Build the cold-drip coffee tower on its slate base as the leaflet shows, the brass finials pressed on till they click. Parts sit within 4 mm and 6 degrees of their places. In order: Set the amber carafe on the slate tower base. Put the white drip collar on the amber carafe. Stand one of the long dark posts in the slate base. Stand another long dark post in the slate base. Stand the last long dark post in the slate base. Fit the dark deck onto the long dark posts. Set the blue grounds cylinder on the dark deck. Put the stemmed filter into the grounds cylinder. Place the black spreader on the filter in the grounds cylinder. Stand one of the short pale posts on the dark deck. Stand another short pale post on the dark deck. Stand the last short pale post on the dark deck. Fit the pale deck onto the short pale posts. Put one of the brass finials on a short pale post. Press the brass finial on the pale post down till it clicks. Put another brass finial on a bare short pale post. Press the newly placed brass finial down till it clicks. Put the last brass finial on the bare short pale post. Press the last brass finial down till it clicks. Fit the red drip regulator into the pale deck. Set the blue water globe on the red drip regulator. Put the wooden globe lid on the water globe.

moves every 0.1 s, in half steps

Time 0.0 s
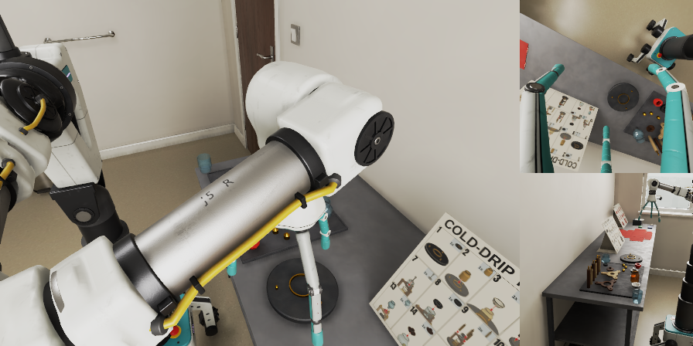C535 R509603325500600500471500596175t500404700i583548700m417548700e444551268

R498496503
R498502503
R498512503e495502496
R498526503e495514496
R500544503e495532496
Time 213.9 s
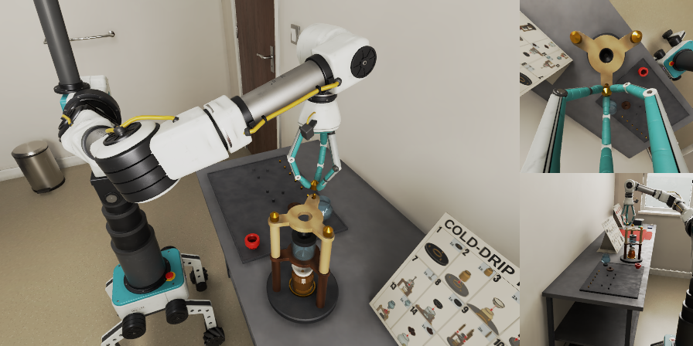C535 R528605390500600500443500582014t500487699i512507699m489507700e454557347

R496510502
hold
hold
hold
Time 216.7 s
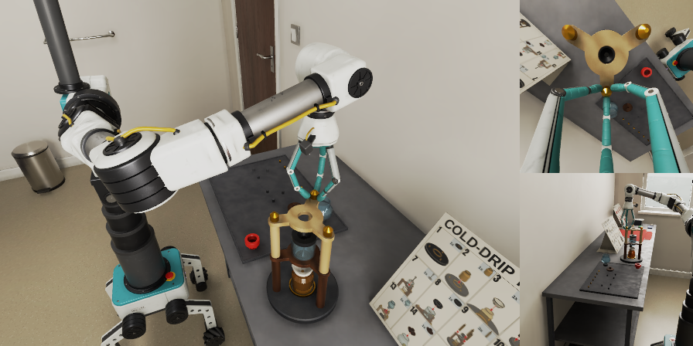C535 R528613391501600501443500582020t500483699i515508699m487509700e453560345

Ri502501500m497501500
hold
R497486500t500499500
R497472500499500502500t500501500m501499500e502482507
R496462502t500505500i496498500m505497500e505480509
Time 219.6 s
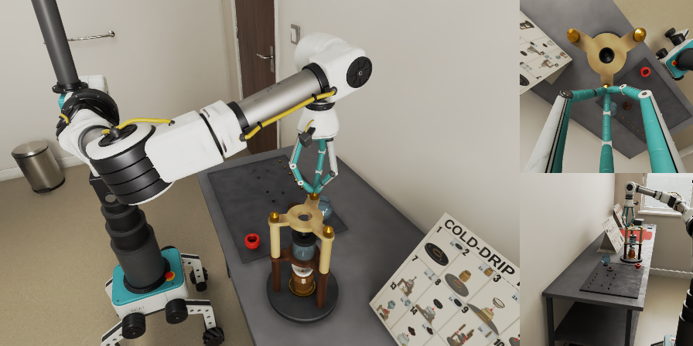C535 R528608390501600501442500582000t500496699i506504700m496504700e453558346

R497486503i491494496m511492495
R493470505t500499499i499499498m502497498
R488454508t500481501i514507500m486507500
R469442518t500471500i524514500m475513500
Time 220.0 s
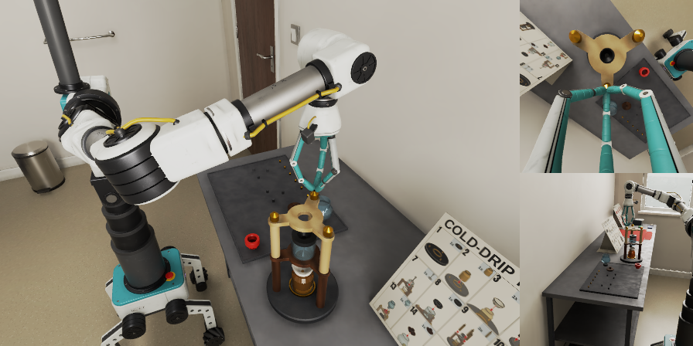C535 R528606390500600500443500582006t500490699i509505699m493504699e454557347

R449442530t500474500i523513501m476514500
R420462545e477494484
R399490556i504502500
R385518563
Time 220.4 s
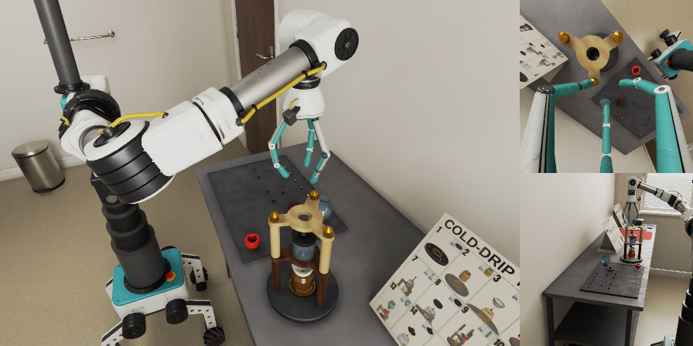C535 R519599396501600500443500582058t500464699i531518700m470518699e451556345

R381540565
R385558563
R392574561
R403592554
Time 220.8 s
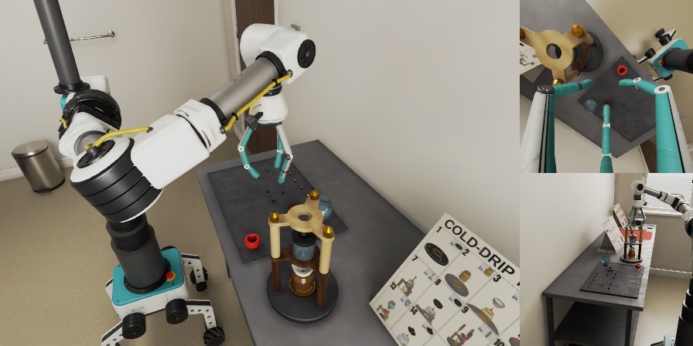C535 R502607405501600500443501582058t500464699i531518700m469518699e447561340

R416606547
R432620537
R444628529
R462636520
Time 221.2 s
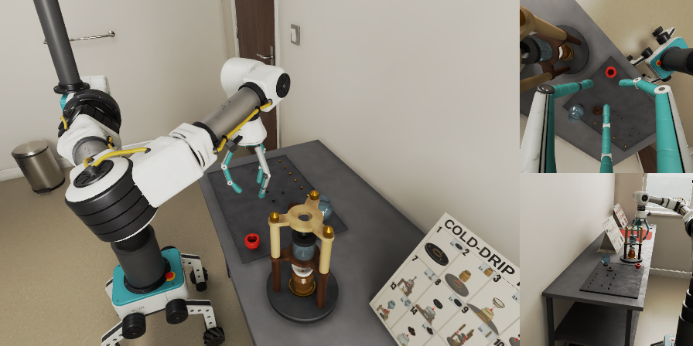C535 R490625411501600500443501582058t500464699i531518700m469518699e444568337

R473640514
R485642508e490530494
R492640504e495524496
R494628501500500500500
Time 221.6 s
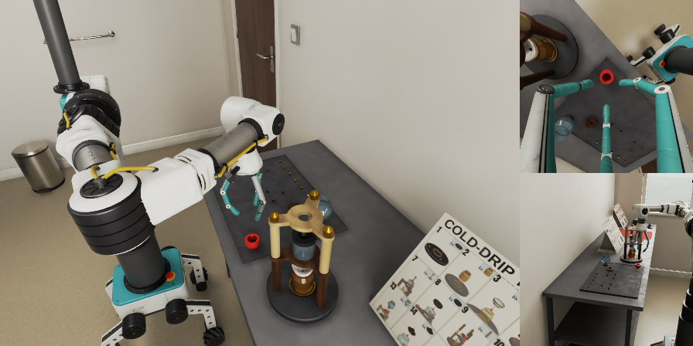C535 R488644413500600500443500582058t500464699i531518700m469518699e443572336

R494612501
R496586502
R497562500
R497538500
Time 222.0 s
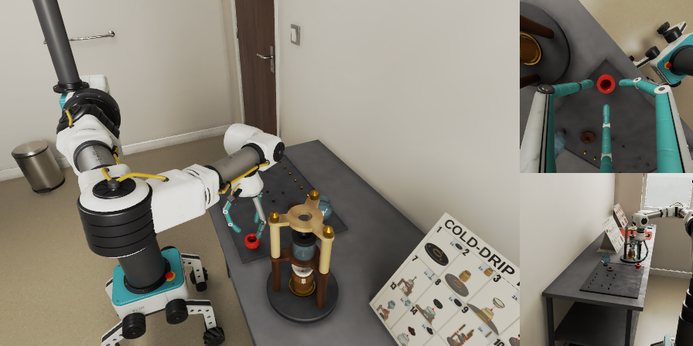C535 R487662413500600500443500582058t500464699i531518700m469518699e444574337

R499522502
hold
hold
hold
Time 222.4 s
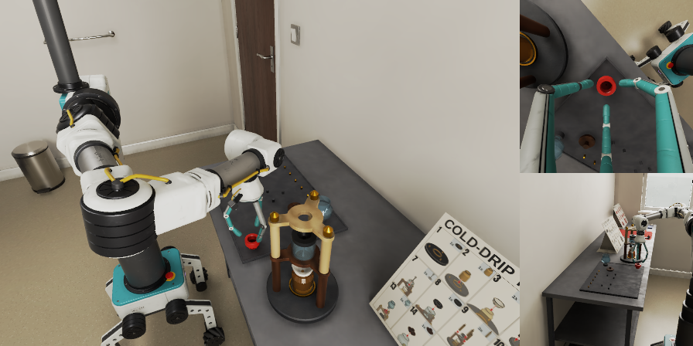C535 R487665413500600500443500582058t500464699i531518700m469518699e445575337

hold
R497516500
R497532500
R497544500
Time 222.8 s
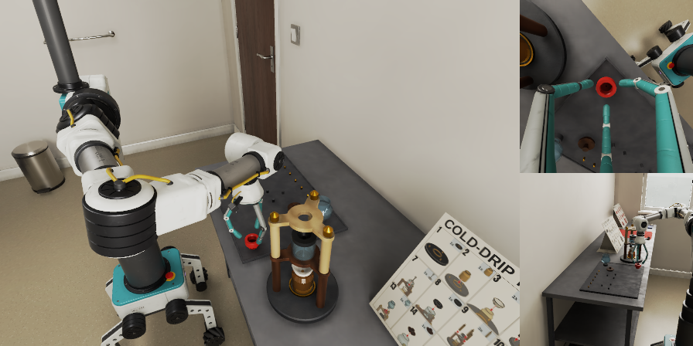C535 R487668413500600500443500582058t500464699i531518700m469518699e445575337

R497540500
R496528502
hold
hold
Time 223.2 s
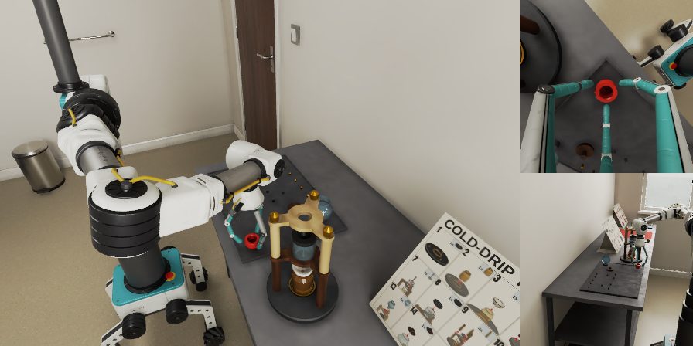C535 R487673413500600500443500582058t500464699i531518700m469518699e446576338

Rt500503500i497499500m502498500
Rt500505500i495497500m504497500
Rt500505500
Rt500505500i495497500m504498500
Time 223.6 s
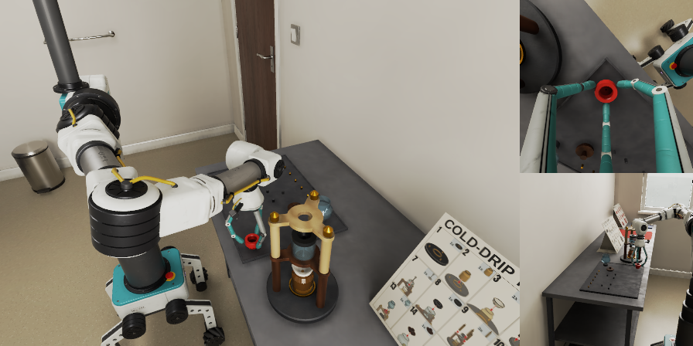C535 R487673413500600500443500582049t500469699i526515700m473516699e446576338

Rt500505500i495497500m504498500
Rt500505500i495497500m504498500
Rt500505500i495497500m504498500
Rt500501500i499499500m501500500
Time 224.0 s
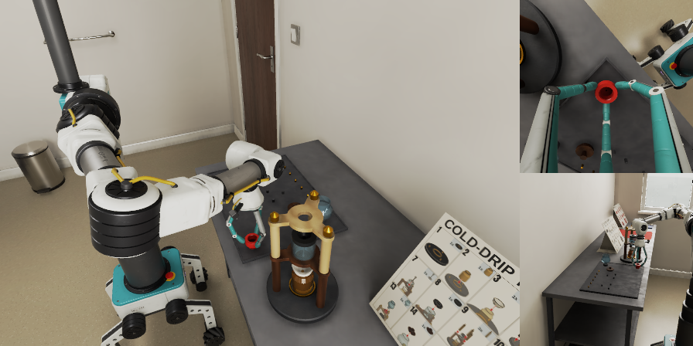C535 R487673413500600500443500582041t500474700i523513700m476514700e446576338

Rt500508497i489494496m510494497
Rt500516495i480488492m520488493
Rt500521493i473484489m527484490
Rt500518495i477486492m524486492
